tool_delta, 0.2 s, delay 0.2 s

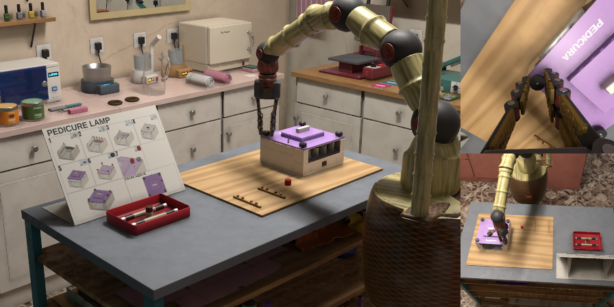R 130 705 2397, 0 100 1, 100 0 -6, 25. Base. Camera 844, 0 31 95, 100 0 0

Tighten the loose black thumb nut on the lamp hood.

R499500500500499597493
